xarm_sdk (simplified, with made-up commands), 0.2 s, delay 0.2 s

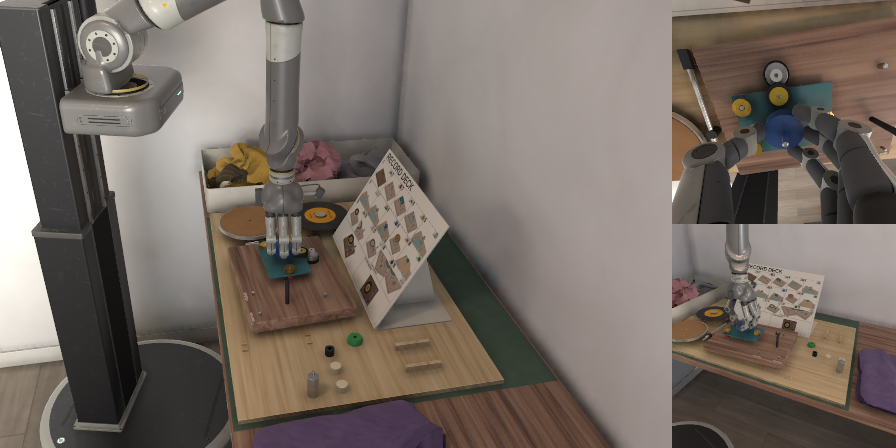R 431 -30 112, 1 -4 -100, 16 -99 4, 48, tips 0 -36 175, 30 19 178, 0 35 178, -30 17 178. Base. Camera 602 -1379 959, -3 87 -50, 100 5 3
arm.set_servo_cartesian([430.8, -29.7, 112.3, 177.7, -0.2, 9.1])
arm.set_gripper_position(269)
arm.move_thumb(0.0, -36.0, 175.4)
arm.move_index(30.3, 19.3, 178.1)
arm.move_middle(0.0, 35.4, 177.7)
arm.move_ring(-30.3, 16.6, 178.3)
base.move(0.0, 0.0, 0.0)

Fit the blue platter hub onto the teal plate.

arm.set_servo_cartesian([430.4, -29.5, 102.5, 177.7, -0.3, 9.1])
arm.set_gripper_position(185)
arm.move_thumb(0.0, -21.9, 172.0)
arm.move_index(30.3, 11.0, 175.5)
arm.move_middle(0.0, 29.0, 176.5)
arm.move_ring(-30.3, 9.1, 175.5)
base.move(0.1, 0.0, 0.0)
